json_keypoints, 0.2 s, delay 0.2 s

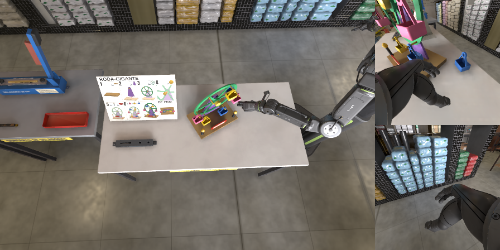R 227 -505 130, 61 12 -78, 5 -99 -11, 56, tips 12 5 104, 20 73 105, 6 74 106, -8 34 55, -18 32 50. L 443 460 64, 35 -41 -84, -69 -72 6, 60, tips 12 -3 105, 20 -76 105, 6 -76 105, -9 -34 55, -18 -33 50. Base. Camera 313 1151 1228, 24 -27 -93, -73 -68 1
{"right": {"points": [153.4, -519.3, 224.1, 224.5, -467.8, 133.9, 228.5, -543.0, 126.0], "thumb": [12.4, 5.1, 104.5], "index": [19.8, 73.3, 105.4], "middle": [5.5, 73.5, 105.7], "ring": [-8.4, 34.0, 55.5], "little": [-18.2, 32.5, 49.6]}, "left": {"points": [401.6, 509.3, 165.5, 415.6, 431.1, 67.1, 471.1, 488.4, 61.9], "thumb": [12.3, -3.2, 104.6], "index": [20.3, -75.7, 105.3], "middle": [5.6, -75.9, 105.1], "ring": [-8.6, -33.8, 55.2], "little": [-18.2, -33.3, 49.5]}, "base": [0.0, 0.0, 0.000]}

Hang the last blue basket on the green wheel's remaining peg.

{"right": {"points": [153.6, -519.5, 223.9, 224.7, -467.8, 133.8, 228.7, -543.4, 125.8], "thumb": [12.6, 4.9, 104.5], "index": [19.8, 73.4, 105.4], "middle": [5.5, 73.7, 105.7], "ring": [-8.5, 34.1, 55.0], "little": [-18.0, 32.5, 49.6]}, "left": {"points": [495.6, 501.3, 168.0, 515.6, 424.3, 69.6, 571.9, 481.6, 69.0], "thumb": [12.3, -3.0, 104.6], "index": [20.3, -75.8, 105.3], "middle": [5.6, -76.1, 105.1], "ring": [-8.6, -33.8, 55.3], "little": [-18.0, -33.3, 49.6]}}
